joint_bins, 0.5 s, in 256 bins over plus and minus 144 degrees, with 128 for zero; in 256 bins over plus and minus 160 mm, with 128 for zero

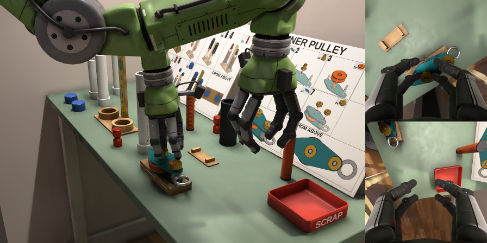R joints 1 9 24 74 129 136 112, 535 -203 160, 0 0 -100, 96 28 0, 36, tips 19 -26 147, 18 26 147, -18 26 146, -18 -26 147. L joints -42 -12 29 77 143 106 -94, 384 -49 70, 13 -3 -99, -21 -98 0, 28, tips 18 22 147, 18 -22 146, -18 -18 146, -18 19 146. Torso joints 819. Base. Camera 325 -807 455, 10 92 -39, 99 -11 0

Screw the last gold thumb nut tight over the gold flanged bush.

128 128 128 128 128 128 128 73 128 128 128 128 128 128 128 128 128 128 128 128 128 127 130 129 126 132 126 70 128 128 128 128 128 128 128 123 130 128 133 130 128 128 128 128
